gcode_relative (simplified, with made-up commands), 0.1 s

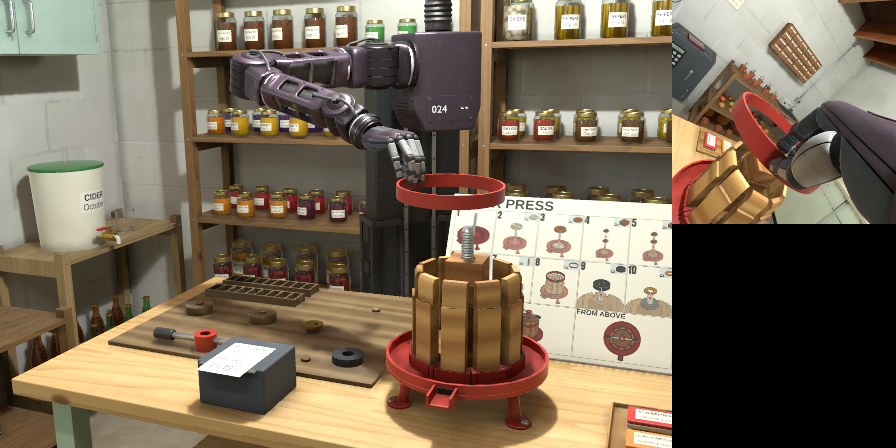R 524 -263 330, 46 19 -86, 78 37 50, 0, tips 13 36 103, 17 46 105, 1 44 105, -11 48 102, -24 42 92. Base. Camera 1655 -744 526, -94 28 -22, 29 96 -2

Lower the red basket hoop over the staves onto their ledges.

G91 G1 X18.9 Y-0.5 Z-17.6 A0.2 B0.0 C-1.0 S0.0
